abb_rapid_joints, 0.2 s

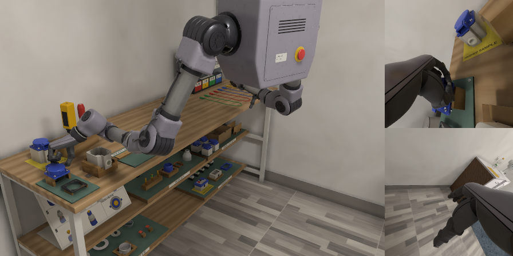R joints 9 15 93 -22 -115 110, 392 -467 872, 4 -2 -100, -50 -87 0, 96, tips 15 -12 123, 26 105 124, 5 106 125, -16 106 122, -40 102 103. L joints 7 23 77 -25 -66 52, 463 570 826, -13 32 -94, -65 -74 -16, 0, tips 16 -36 108, 22 -56 109, 5 -43 70, -11 -40 63, -27 -38 57. Torso joints 499. Base. Camera -721 856 1455, 73 -56 -39, -61 -79 1
T_ROB_R: MoveAbsJ [8.8,14.6,92.8,-21.8,-115.2,109.5], vmax, fine, tool0;
T_ROB_R: g_MoveTo 96.0;
T_ROB_R: Set_thumb [15.0,-12.0,123.1];
T_ROB_R: Set_index [25.9,105.4,124.4];
T_ROB_R: Set_middle [5.0,106.3,125.3];
T_ROB_R: Set_ring [-16.1,106.2,121.7];
T_ROB_R: Set_little [-39.7,102.0,103.2];
T_ROB_L: MoveAbsJ [6.6,22.9,76.5,-25.0,-65.5,52.3], vmax, fine, tool0;
T_ROB_L: g_MoveTo 0.0;
T_ROB_L: Set_thumb [15.6,-35.6,108.1];
T_ROB_L: Set_index [21.7,-55.8,109.1];
T_ROB_L: Set_middle [5.0,-43.5,70.3];
T_ROB_L: Set_ring [-11.4,-40.2,62.9];
T_ROB_L: Set_little [-27.2,-38.1,56.6];
Set_torso [498.8];
Set_base [0.0,0.0,0.0];

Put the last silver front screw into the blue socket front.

T_ROB_L: Set_thumb [15.8,-34.7,107.9];
T_ROB_L: Set_index [21.7,-56.8,109.1];
T_ROB_L: Set_middle [5.0,-43.4,70.9];
T_ROB_L: Set_ring [-11.3,-40.2,63.7];
T_ROB_L: Set_little [-27.0,-38.4,57.2];
